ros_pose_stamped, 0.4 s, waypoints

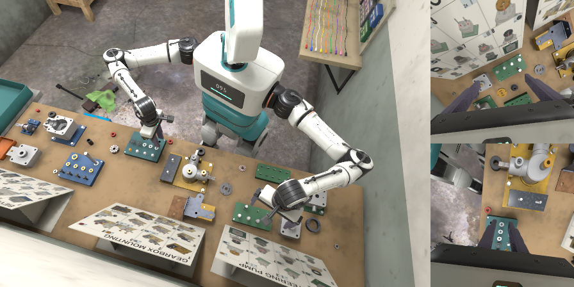R 385 -172 118, 0 1 -100, 94 35 1, 34. L 400 400 213, 0 0 -100, -1 -100 0, 128. Base. Camera 674 333 1090, -39 -26 -88, -59 81 2
right_pose: {position: {x: 0.3852, y: -0.1723, z: 0.1177}, orientation: {x: -0.571, y: -0.821, z: -0.004, w: 0.001}}
right_gripper: {position: 0.0341}
left_pose: {position: {x: 0.3998, y: 0.3996, z: 0.2126}, orientation: {x: 1.000, y: -0.003, z: 0.000, w: 0.002}}
left_gripper: {position: 0.1280}
base: {forward: 0.0000, left: 0.0000, turn_left: 0.000}

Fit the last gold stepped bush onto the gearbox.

right_pose: {position: {x: 0.3878, y: -0.2798, z: 0.1090}, orientation: {x: -0.572, y: -0.820, z: 0.000, w: 0.001}}
left_pose: {position: {x: 0.3999, y: 0.3997, z: 0.2126}, orientation: {x: 1.000, y: -0.003, z: 0.000, w: 0.001}}
base: {forward: 0.0000, left: 0.0001, turn_left: 0.000}
